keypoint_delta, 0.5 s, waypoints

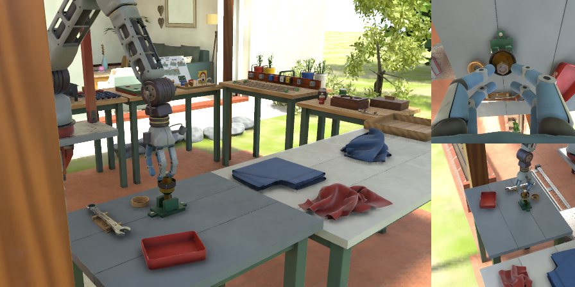R -165 455 1200, 0 100 -1, 59 -1 -80, 27, tips 18 -21 146, 18 22 146, -18 21 146, -18 -21 146. Camera 590, 0 29 96, 100 0 0

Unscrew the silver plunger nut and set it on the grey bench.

R499500520550500500450500503t500500500i500500500m500500500r500500500
